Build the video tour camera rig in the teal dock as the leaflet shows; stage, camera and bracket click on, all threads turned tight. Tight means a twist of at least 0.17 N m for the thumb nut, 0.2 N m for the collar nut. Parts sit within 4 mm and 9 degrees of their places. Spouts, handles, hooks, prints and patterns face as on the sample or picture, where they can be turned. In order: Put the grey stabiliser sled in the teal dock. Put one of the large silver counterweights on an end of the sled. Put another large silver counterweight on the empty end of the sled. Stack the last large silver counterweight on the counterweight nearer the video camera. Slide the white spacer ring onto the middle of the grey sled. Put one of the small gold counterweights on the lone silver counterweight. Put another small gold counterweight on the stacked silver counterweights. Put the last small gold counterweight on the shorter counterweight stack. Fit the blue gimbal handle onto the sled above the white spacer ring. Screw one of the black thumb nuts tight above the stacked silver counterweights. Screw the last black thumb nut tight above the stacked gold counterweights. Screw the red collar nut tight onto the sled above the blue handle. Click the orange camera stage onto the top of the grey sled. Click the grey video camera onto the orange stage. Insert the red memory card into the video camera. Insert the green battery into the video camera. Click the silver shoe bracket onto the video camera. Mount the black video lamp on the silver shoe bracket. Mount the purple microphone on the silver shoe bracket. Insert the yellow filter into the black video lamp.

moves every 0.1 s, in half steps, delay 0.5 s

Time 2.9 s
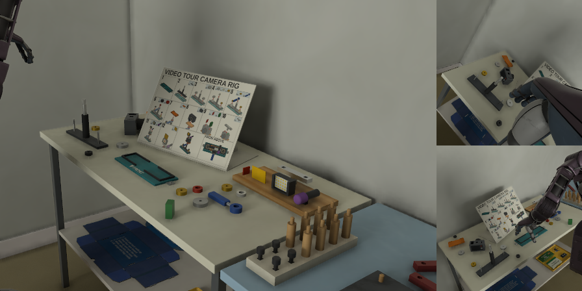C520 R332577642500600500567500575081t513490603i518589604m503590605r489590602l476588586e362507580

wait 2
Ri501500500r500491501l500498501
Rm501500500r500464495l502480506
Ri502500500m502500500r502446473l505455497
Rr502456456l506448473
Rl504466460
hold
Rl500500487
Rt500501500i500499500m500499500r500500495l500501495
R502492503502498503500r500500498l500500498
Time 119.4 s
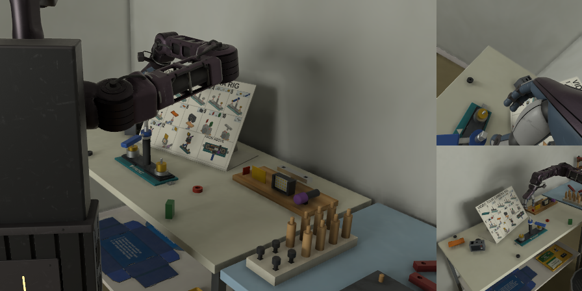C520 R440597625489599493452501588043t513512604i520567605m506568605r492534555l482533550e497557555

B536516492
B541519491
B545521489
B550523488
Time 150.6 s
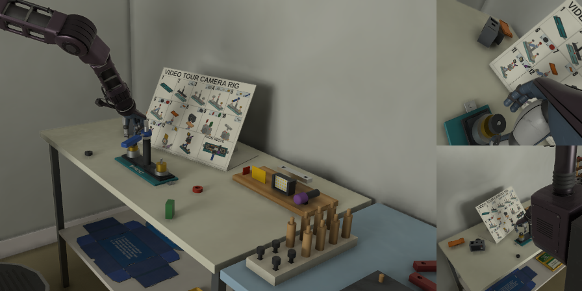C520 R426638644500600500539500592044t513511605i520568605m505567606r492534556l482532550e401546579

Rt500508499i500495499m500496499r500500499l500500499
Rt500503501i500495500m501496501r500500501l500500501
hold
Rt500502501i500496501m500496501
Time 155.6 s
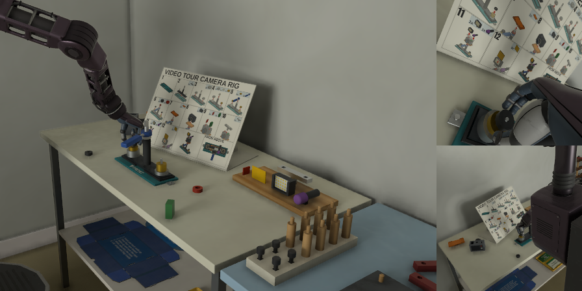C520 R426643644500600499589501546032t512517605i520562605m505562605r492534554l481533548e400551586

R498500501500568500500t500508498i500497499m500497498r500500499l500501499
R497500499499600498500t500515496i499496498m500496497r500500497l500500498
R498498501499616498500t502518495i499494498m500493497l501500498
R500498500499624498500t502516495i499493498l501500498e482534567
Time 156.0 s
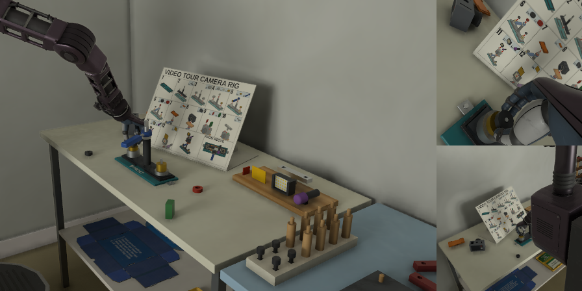C520 R426643644501600500564500577024t512521605i520557606m505557606r492534556l482532550e399551580

R498498501500626500500m500492497r500500498l501501498e488508596
R497498499499620498500t502515496r500500498e489488614
R499498498499612498500r500500498l500500498e485478614
R500496500499590498500e482482597
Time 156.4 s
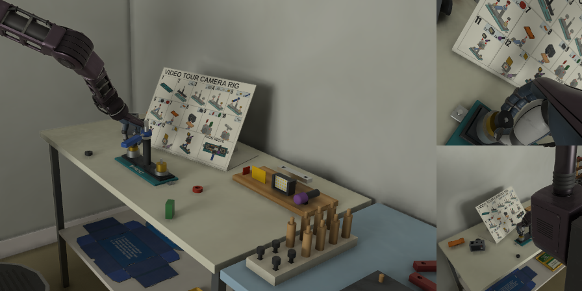C520 R426643644500600500588500547022t512522605i520556605m505556605r492534555l482533549e398557580

R500496500499564498500t502514496m500493498r500500498l500500499
R500496500499538498500t501507498i499497499m500497499r500500499e487496540
R500496500500520500500t501500500i500501500m500500499r500500501l500500501
R500496500500504500500t500498500i500503500m500502500
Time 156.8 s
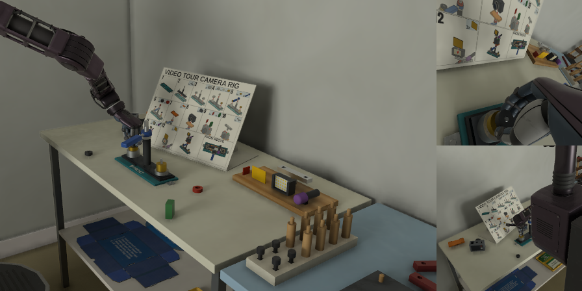C520 R426643644499600500594501466021t512523604i520556605m505556605r492534552l483533547e395560597

R498498501500492500500t500496500i500505500m500504500
R498498501499470498500m500504500
R498498501499444498500
R498498501500422500500r500500501l501500501
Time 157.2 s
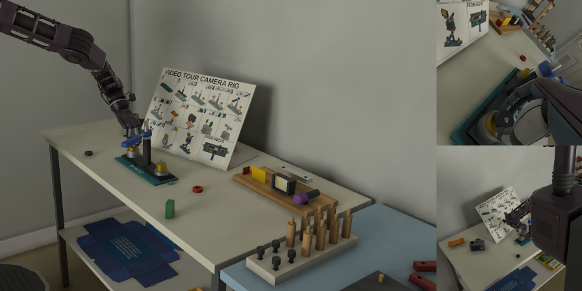C520 R426643644500600500568500426021t512522604i520556605m505556605r492534550l482533545e392558611

R497500499498408501500i500501500r500500502l500500501
R496500500500402500500l500500502
R496500500501400502500r500500502e523482433
R496498500501402502500t501500500e516496418
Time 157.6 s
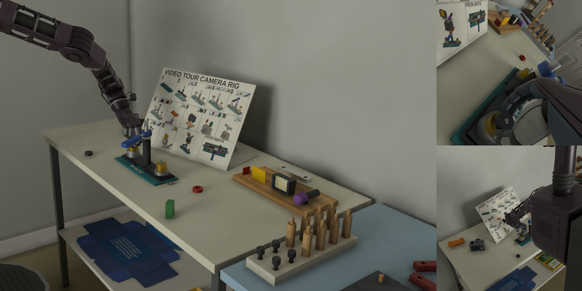C520 R426643644500600500571500429029t512518604i520560605m505560605r492534552l482533546e392556611

R497498499500402500500r500500502l500500501e510504415
R497498499500406500500l500500501e504508421
R497500499500412500500t500501500l500500501e500510434
R500498500502428499500t500505500i500496500m500496500e498506454
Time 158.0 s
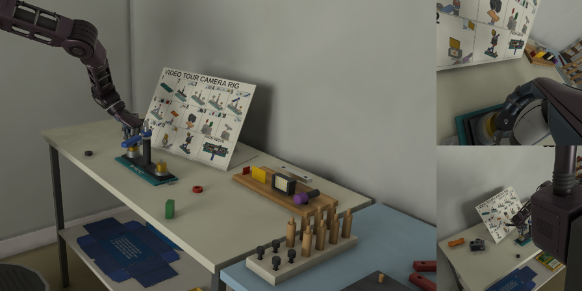C520 R427643644500600499598499481031t512517604i520561605m505561605r492533553l482533548e398551602

R502498499502444499500e499502471
R500498500503470501500t500504500i500496500m500496500
R500500500501494502500t500499500i500496500m500496500e498510492
R499498503500532500500i500496500m500496500e491524489
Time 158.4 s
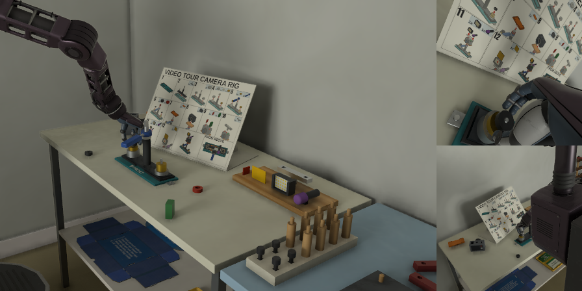C520 R426643644500600499589501546032t513517604i520561605m505561605r492533555l482533549e400550587

R498500501500568500500i500496500m500500501
R497500499500600500500t500507499i499500500m500500499e486536520
R498498501500616500500t501512498i499497499m500496498r500500498l501500499
R498498501499624498500t501516496i499495498m500493497l501500498e484530570
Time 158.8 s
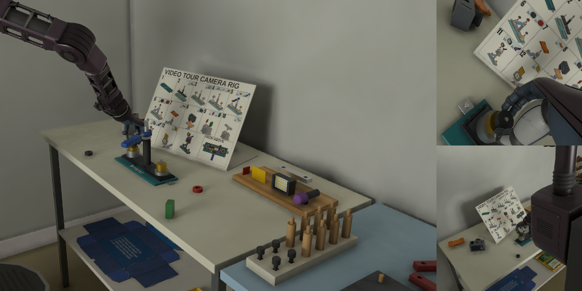C520 R426643644501600500564500577025t513521605i520558605m505558605r492533555l482533550e399551580

R497500499499626498500i499493498r500500497e486512597
R497500499497620499500t501515496i499492498m500492498l501500498e488490612
R500498500497612499500t501514496r500500498l500500498e484480617
R500496500499592498500r500500498e480484596
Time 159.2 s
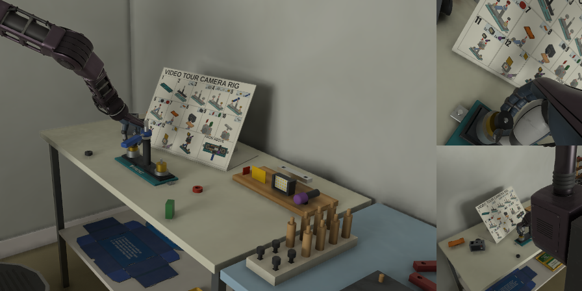C520 R426643644499600500588500547024t513520604i520555605m505557606r492533555l482533550e397557580

R498496501499566498500r500500498l500500498e479490566
R498496501499536498500t502513497i499494498m499493498r500500498
Rt502510498i499495499m499495498r500500498l500501498
R498498501500504500500r500500498
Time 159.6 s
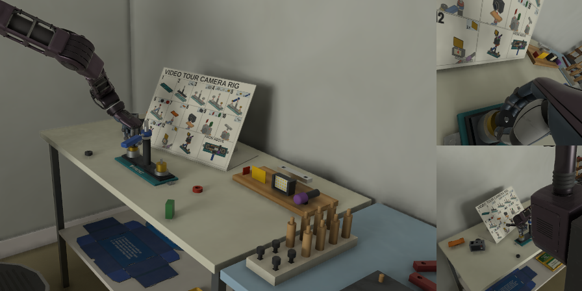C520 R426643644499600500594501466021t513523604i520555605m506556605r492533553l483533548e395559597

Rr500501498
Rl500501499
Rt501507498i499496499m500497499
R498498501500502500500t500502500i500499500m500499500r500499500
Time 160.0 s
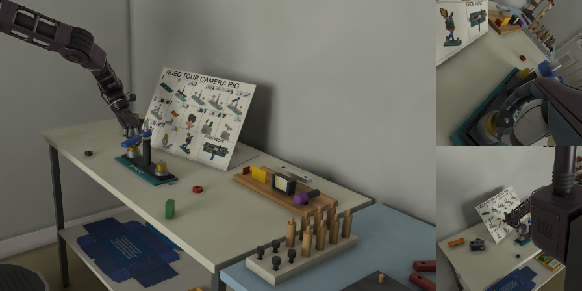C520 R426643644500600500567500426021t512522604i520555605m506556605r492533550l482533545e392557611

Rt500499500i500501500m500501500r500499501l500499501e500492507
R498498501500496500500t500497500i500504500m500503500
R498498501499484498500t500495500i500505500m500505500
R497498499500458500500
R499498498500432500500i500503500r500500501
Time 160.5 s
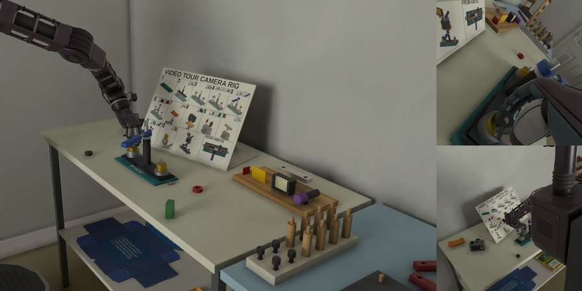C520 R426643644499600500566500425021t512522604i520555605m505556605r492534548l482535543e391558612

R499498498500412500500t501500500r500500502l500500501
R497498499500404500500r500501504e528474441
R496498500500402500500l501499504e524486427
R496500500500402500500r500500502
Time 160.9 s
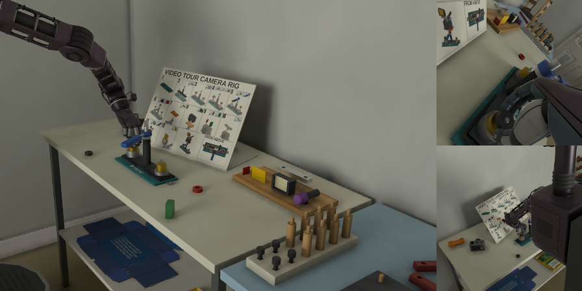C520 R426643644500600500568500427028t512519605i520559606m505559605r492533549l482534544e392556612

R496500500501402502500r500500502e513502417
R497500499501404502500e506510413
R499498498500408500500l500500501e500516418
R502498499502418499500t500505500i500494500m501494500r499500502l500500502e498510443
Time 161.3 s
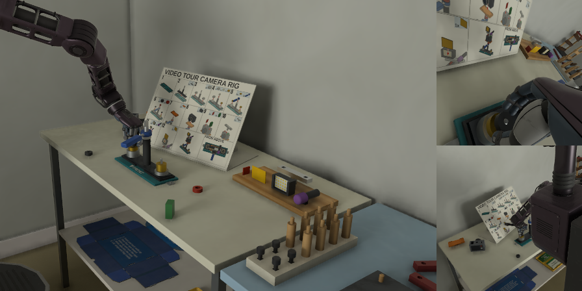C520 R427643644500600499596500473032t513517605i520561606m505562606r492533551l482534545e397551603

R500498500502436499500e498506466
R500498500502456499500t500505500i500494500m500494500
R500498500502482499500t500505500i500494500e497504488
R498498501500510500500t499501499i500498499m500498499e493518485
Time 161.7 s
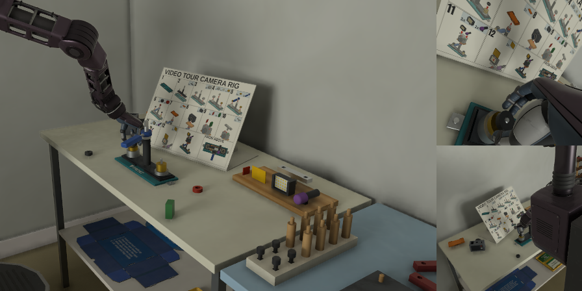C520 R426643644499600499592501539032t513517605i520561606m505562606r492534554l482533548e400551588

R498498501500550500500t500507498i499497499m500496498r500500499l500500499
R498500501500586500500t500513496i499495498m500494497r500500497l500500498
R500498500500610500500t502517496i499493498m500492497l501500498e487534536
R498498501500620500500l501500498
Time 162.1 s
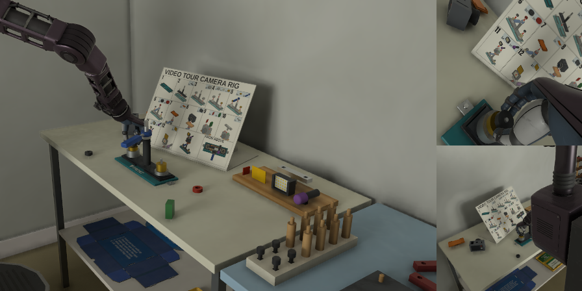C520 R426643644501600500565500576024t513521605i520556606m506557606r491534556l482533550e399551580

R498498501499624498500t502515496i498493498r500500498l501500498e487520583
R497498499499626498500r500500498e488500605
R497498499499616498500i498492498r500500498l500500498e488480617
R498498501499604498500e482478609
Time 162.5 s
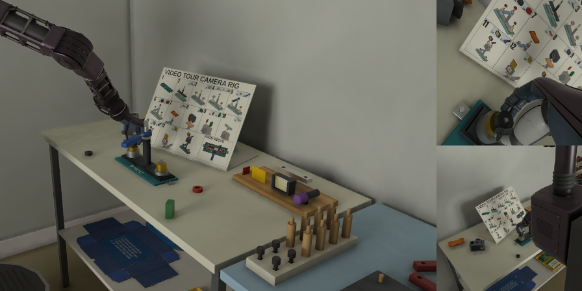C520 R426643644500600500583500555022t513521604i520555605m505556605r491534555l482533550e397557579

R498496501499580498500r500500498l500500498e480486584
R498496501499554498500t501510497i499494498m500495498
R500496500500528500500t500503500i500498500m500498500r500501500l501500500e491496531
Rt500499500i500501500m500501500r500500501l500500501
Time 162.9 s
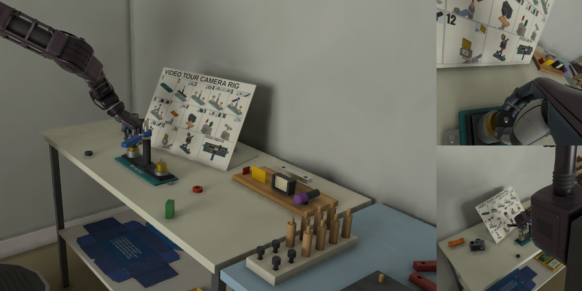C520 R426643644499600500597501476021t513522604i520555605m506556605r491533552l483533547e395561594

R499496503500496500500t500497500i500504500m500503500
R498498501500484500500t501496500i500506500m500505500e506486499
R498498501499458498500
R498498501500432500500m500503500r500500501l500500501
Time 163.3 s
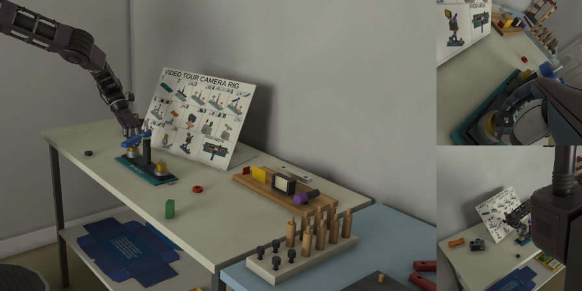C520 R426643644500600500569500427021t513522604i520555605m506556605r492533550l482533545e392558610

R497500499500414500500t500499500r500500502e529474448
R497500499500404500500l500500502
R497500499500400500500r500500502l500501502e525482433
R497498499500400500500r500500502l500500502e521490422
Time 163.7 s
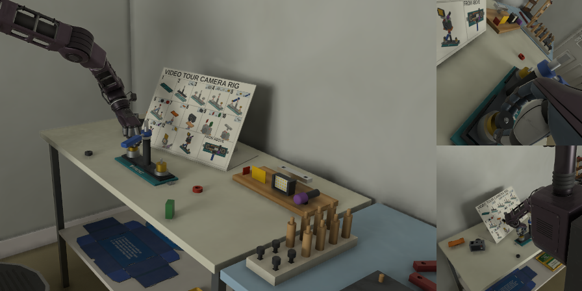C520 R426643644500600500568500427027t512519605i520558605m506559606r492533551l482533546e392557612

R496498500501402502500e514502415
R497498499501404502500e506510413
R497500499500408500500r500501501l501500501e501512427
R499498498502418499500t500506500i500494500m500494500e498510443
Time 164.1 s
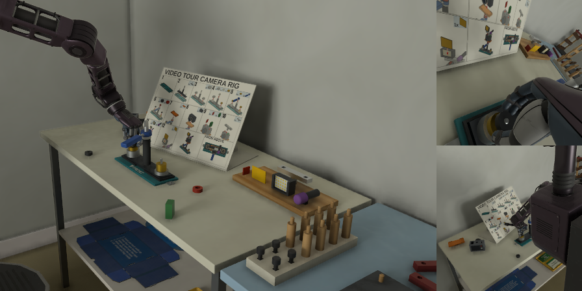C520 R426643644500600500596500472032t513517605i520561606m506562606r492533553l482533547e397551603

R500498500502434499500e498502462
R502498499502456499500i500494500m500494500
R500498500500482500500i500493500m500499500e497506488
R500498500500512500500i499498499m500498499
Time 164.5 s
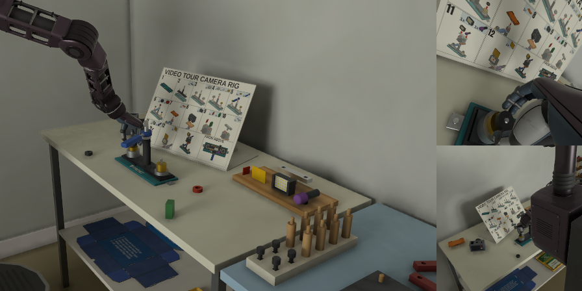C520 R426643644499600499592501538032t513517605i520561606m506562606r492533554l482533549e400551588

R498500501500550500500t499509498i499496498m500496498r500500499l500500499
R498500501500584500500t500514496i499494498m499493498r500500497l500500498
R498500501500608500500t501512497i499495499m499495499
R500498500502622499500t502513497i499494499m500494498l501500498e485538556
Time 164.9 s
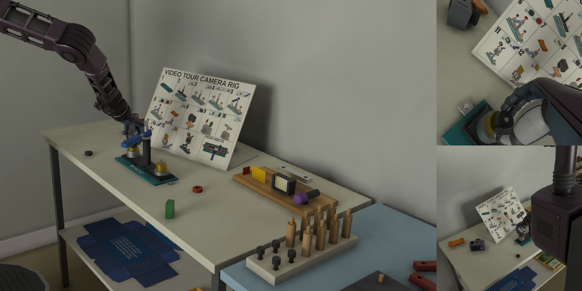C520 R426643644500600500565500576024t513521605i520556606m506557606r492534555l482533550e399551580

R498500501499626498500t502514496i498493498r500500498l501500498e486522585
R497500499497626499500t502515495m500493497r500500498e489498609
R497498499497618499500r500500498l500500498e487482618
R498498501499602498500i499492498r500500498l500500498e482480609
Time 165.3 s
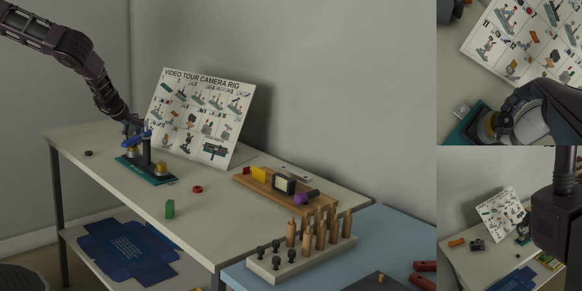C520 R426643644500600500583500556022t512521605i520555605m506556605r492534554l482533549e398556580

R498496501499578498500t501515496r500500498e479488582
R498496501499552498500
R500496500500526500500r500501498l500501499
hold
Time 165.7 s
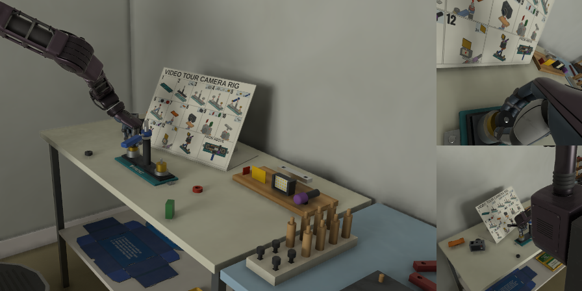C520 R426643644499600500597501475021t513522604i520555606m506556605r492534551l483533547e395560594

hold
R498498501
Rt503514496i499493498l500500499
Rt501507499i499497499m500497499e501492509
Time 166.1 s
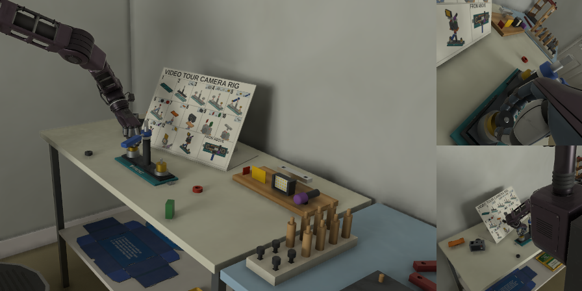C520 R426643644500600500569500427021t512522604i520555606m505556605r492534549l482533545e392558610

R498498501500502500500t500499500i500501500m500501500l500500501
R498496501499500498500t500498500i500502500m500502500l500500501
R498498501500494500500t500496500i500504500m500504500
R498498501500472500500t500495500i500507500m500505500r500500502l500500501
R497498499500444500500t501497500r500500503l500500502
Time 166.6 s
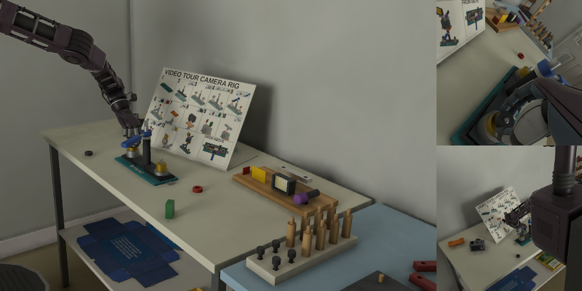C520 R426643644499600500566500425021t512522604i520554606m505556605r492535548l482534544e391558611

R497498499500422500500i500503500m500502500r500499503l500499503
R497500499500408500500r500499505l500500502
R497500499500404500500
R496500500500402500500l500500501e522482428
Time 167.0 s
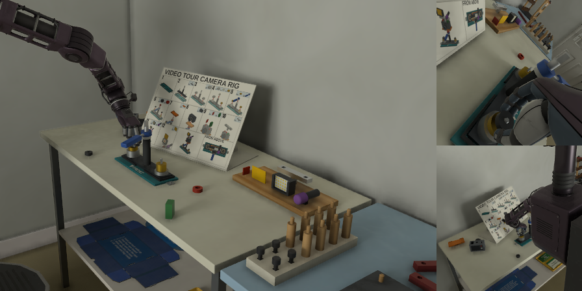C520 R426643644500600500567500426026t512520604i520557606m505558605r492535548l482534544e391557612

R496498500500402500500r500500502l501499503e516498418
R497500499500400500500e510504412
R499500498500404500500e504508421
R499498498501410502500t500501500i500497500m500499500e501510436
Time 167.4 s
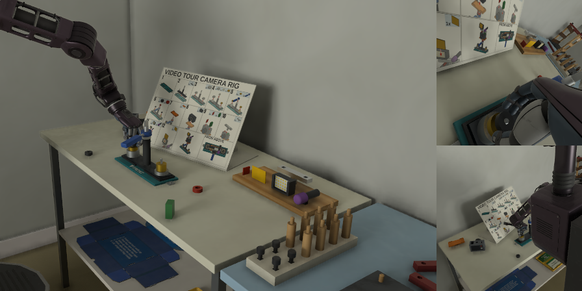C520 R427643644500600500593500465033t513517604i520562606m505562605r492534552l482533547e396552604

R500498500501426502500t500505500i500494500m500495500e498506454
R500498500502444499500i500494500
R500498500502470499500t500504500i500493500m500495500e499504487
R500498500502496499500t500504500i500493500m500495500
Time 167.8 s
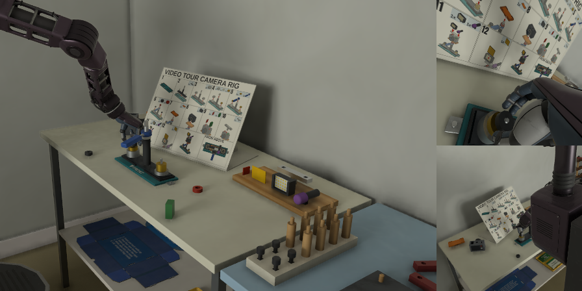C520 R426643644500600499595500530033t513516604i520562606m505562605r492533555l482533549e399550590

R499498503500532500500t500499500i499498499m500495500e490526487
R498498501500568500500t500501500i499496499m500499500
R497500499500598500500t501508498i499495498m500498498r499500499e486536520
R498500501500616500500t501515496i499492498m500496497r500500498l500500498
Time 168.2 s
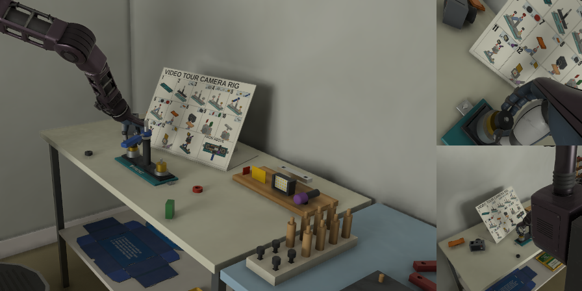C520 R426643644500600499567500574026t513520604i520557606m505558605r492533555l482533550e399551581

R498498501500626500500t502517495i499491497m500494497r500500497e485530572
R497498502499628498500t502516496l501500498e486512597
R496498500499620498500m500494498r500500498l501500498e488488612
R498498501499610498500t503515496r500500498e485478614
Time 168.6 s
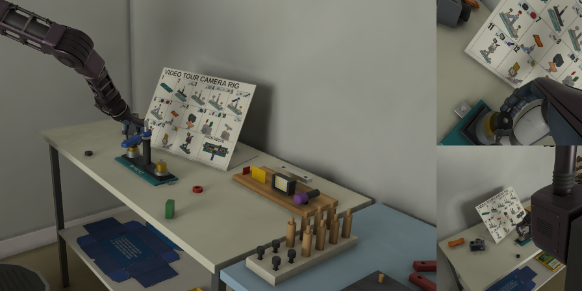C520 R426643644500600500579500562024t513519605i520554606m505555606r492533555l482533550e398555579

R498496501499592498500r500500498l500500498e480482596
R499496503499564498500t503514496e480492568
R499496503500538500500t502507499i499496499m500497499
R501496502500520500500t500499500i500501500m500500499r500500501l500500501e491496524
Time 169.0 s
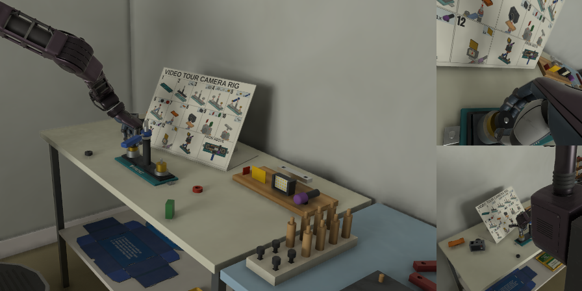C520 R426644644499600500599501485020t512521604i521553605m505555605r492533553l482533548e395561592

R500498500500504500500t500498500i500502500m500502500
R498498501499492498500t500496500i500504500m500504500
R498498501500470500500t500496500i500504500m500504500
R498498501500446500500t500497500
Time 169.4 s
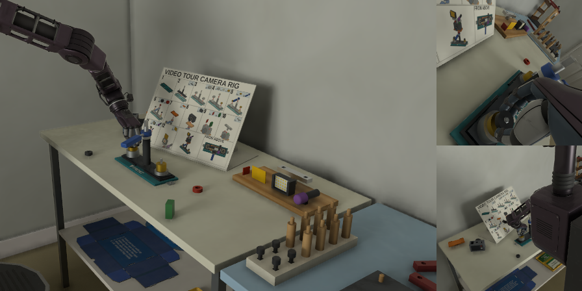C520 R426644644500600500571500430020t512522604i521553605m505555605r492533551l483533546e392558610

R499498498500422500500t501500500i499505500m500502500r500500501l500500501
R497498499500408500500r500500503
R496498500500402500500i499502500l500500501e527478440
R496500500500402500500m500501500l500500501e521488427
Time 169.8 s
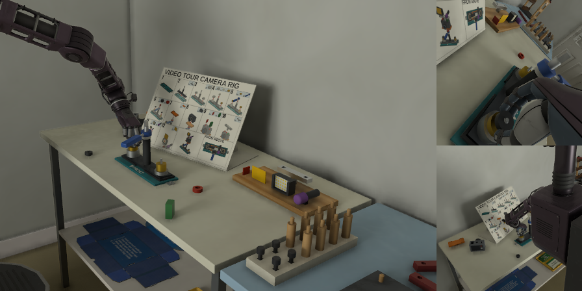C520 R426643644500600500567500426025t511519604i521556605m506557605r492533552l482533547e391557612

R497500499500402500500l500500501e516498418
R497500499501400502500r499501501l500500502e510506412
R497500499500404500500e503512419
R499498498500410500500t500501500i500498500e498512431
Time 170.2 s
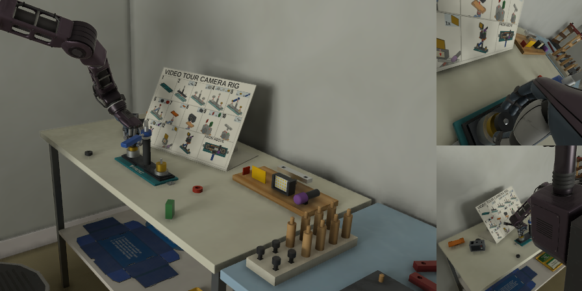C520 R427643644500600500593500464032t512517604i521561605m506561605r492533553l482533547e396552605

R500498500502428499500t500505500i500494500m500496500
R500498500503446501500e499504475
R501498502502470499500i500494500m500496500
R500498500500494500500t500499500m500496500e496508486
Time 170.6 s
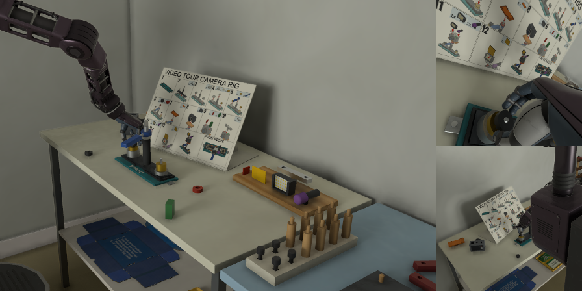C520 R426644644500600499595501531032t512517604i520561605m506561605r492533555l482533549e399551590

R498498501500530500500i499499500m500496501e490526487
R498500501500568500500m500496501
R497500499500600500500t501505499i499496499m500500499e486538520
R497500499500616500500t501511498i499493498m499497498r500500498l500500499
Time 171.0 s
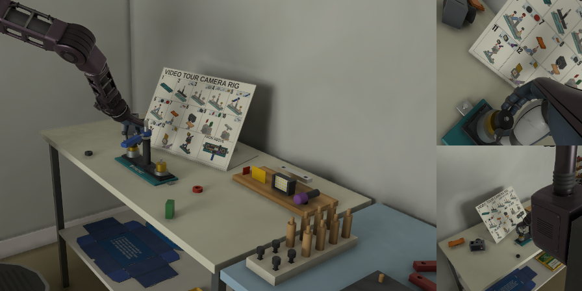C520 R426643644500600500568500574025t512520604i520557606m506559605r491534556l482533550e399552581

R498498501499624498500t501516496i499490497m499495497l501500498e484530570
R498500501499626498500r500500497e486510597
R498498501499620498500t502515496m500495498l501501498e489488614
R498498501499612498500i499491497r500500498l501500498e485478614
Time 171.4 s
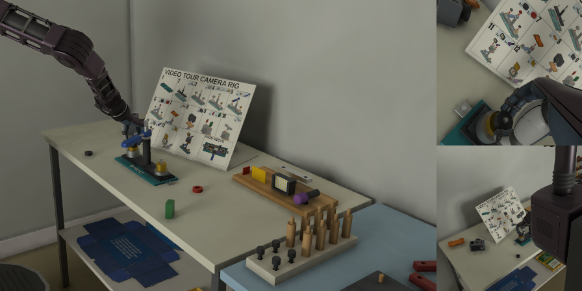C520 R426643644500600500579500562024t512519604i520556606m506555606r491534556l482533550e398556579

R498496501499592498500r500500498e480482596
R498496501499566498500r500500498l500500498e481490570
R498496501499538498500
Rt504514496r500500498l500500498
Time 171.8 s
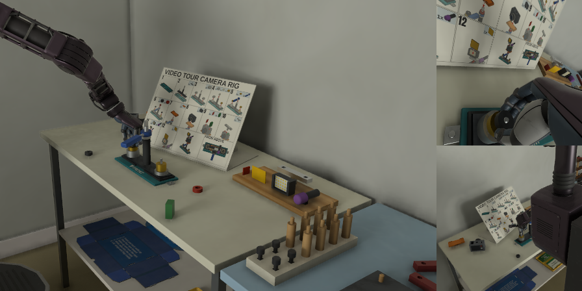C520 R426644644499600500599501486021t511521604i520554605m505555604r491534554l482533548e395561591

hold
R498496501500500500500r500501498l500501498
hold
Rt502510498i498493498m500496499r500500499
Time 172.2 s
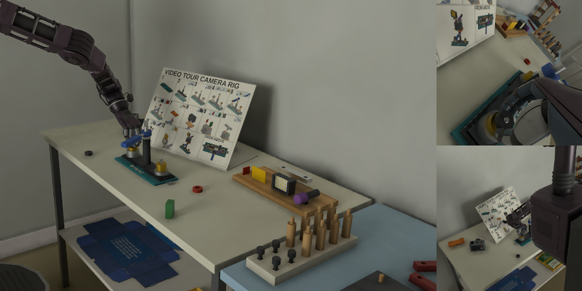C520 R426644644499600500571500430020t511522604i521554605m505555604r492534551l483533546e392558609

R500498500500502500500t500503500i499498500m500499500r500499501l500499501
Rt500499500i500501500m500501500l500499501e499492510
R498498501500498500500t500497500i501503500m500504500
R498498501499484498500t500496500i501504500m500505500
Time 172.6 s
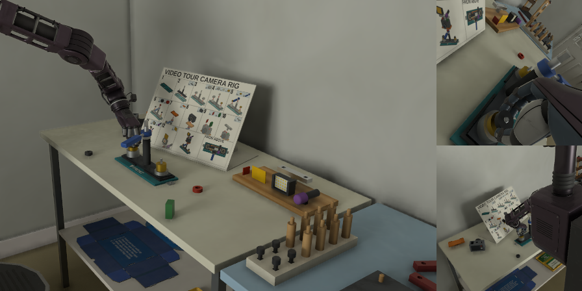C520 R426644644500600500566500425021t512522604i521554605m505555605r492534549l482533544e391558611

R498498501500458500500
R499498498500432500500t501499500i499504500r500500502l501500501
R497498499500414500500m500501500
R496500500500406500500m500501500r500501504l500500503
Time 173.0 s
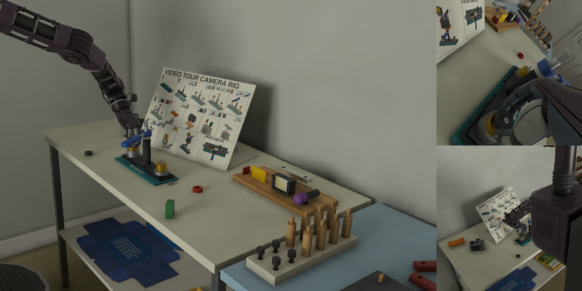C520 R426644644499600500566500424023t511520604i521555606m505555605r492533549l482533544e391558612

R496500500500402500500l500500503e525480436
R497500499501400502500r500501503e521490422
R497500499501402502500r500500502e514502415
R497498499500402500500l500500501e506510413
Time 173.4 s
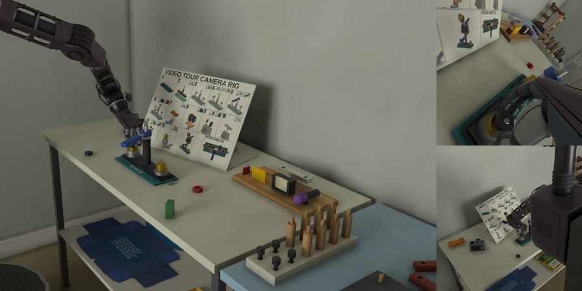C520 R427643644500600500583500444031t511517604i521559606m505560605r492533550l482533544e394554608

R497498499500408500500l500500501e500512423
R499498498502416499500t500505500i500494500m500496500l500500502e498508438
R500498500502434499500e499504463
R500498500502456499500i500494500m500496500
